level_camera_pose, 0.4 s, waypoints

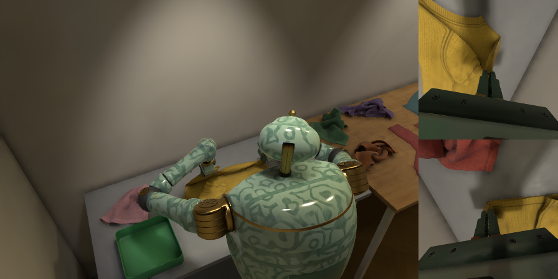R 203 1104 1148, -14 94 31, 38 34 -86, 4. L -85 1052 1016, -12 95 29, -38 -31 87, 4. Base. Camera 1152, -4 64 77, 100 6 0
R551776537486594531538534414004 L479763504488595529462469587004 B500500500

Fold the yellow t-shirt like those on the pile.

R552777534483591539537542417001 L483767495484592535463462585001
